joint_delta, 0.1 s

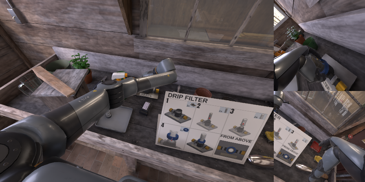R joints -26 63 62 132 85 -95 12, 360 -487 362, 0 0 -100, 100 0 0, 96, tips 17 -13 122, 29 106 123, 6 107 125, -18 107 121. L joints 69 10 -66 44 37 -98 120, 701 101 92, 1 0 -100, -27 -96 0, 49, tips 16 -15 123, 26 -79 125, 6 -80 125, -15 -75 121. Torso joints 735. Base. Head 16 47. Camera 126 22 630, 66 19 -73, 28 -96 0

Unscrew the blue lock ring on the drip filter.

R500501499500500500501500 L500500500499502502493501t500501500i500499500m500499500r500499500 B500500500
